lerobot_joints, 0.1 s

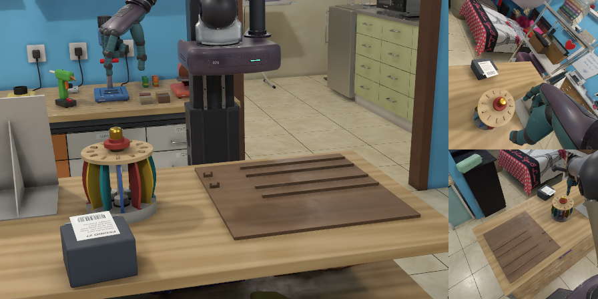R joints 3 34 -36 88 4 28 27, 563 -317 314, 1 -1 -100, 54 -84 1, 48, tips 15 4 125, 15 89 125, 7 44 74, -10 40 66, -21 40 59. Torso joints 830. Base. Camera 1966 -395 561, -93 20 -30, 21 98 -3
{"j1.pos": 3.3, "j2.pos": 34.4, "j3.pos": -35.5, "j4.pos": 88.4, "j5.pos": 3.9, "j6.pos": 28.4, "j7.pos": 26.7, "grip.pos": 50, "thumb_x.pos": 14.8, "thumb_y.pos": 3.9, "thumb_z.pos": 124.6, "index_x.pos": 15.0, "index_y.pos": 89.2, "index_z.pos": 125.5, "middle_x.pos": 6.5, "middle_y.pos": 43.9, "middle_z.pos": 74.0, "ring_x.pos": -9.6, "ring_y.pos": 40.2, "ring_z.pos": 65.8, "little_x.pos": -20.9, "little_y.pos": 39.6, "little_z.pos": 59.3, "t1.pos": 830.1, "forward.pos": 0.0, "left.pos": 0.0, "turn_left.pos": 0.0}

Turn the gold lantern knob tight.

{"j1.pos": -1.1, "j2.pos": 28.2, "j3.pos": -38.8, "j4.pos": 93.3, "j5.pos": 0.9, "j6.pos": 30.2, "j7.pos": 27.8, "grip.pos": 50, "thumb_x.pos": 15.3, "thumb_y.pos": 3.1, "thumb_z.pos": 124.6, "index_x.pos": 15.0, "index_y.pos": 89.7, "index_z.pos": 125.5, "middle_x.pos": 6.5, "middle_y.pos": 43.9, "middle_z.pos": 73.8, "ring_x.pos": -9.7, "ring_y.pos": 40.4, "ring_z.pos": 65.4, "little_x.pos": -21.5, "little_y.pos": 39.7, "little_z.pos": 58.8, "t1.pos": 830.0, "forward.pos": 0.0, "left.pos": 0.0, "turn_left.pos": 0.0}
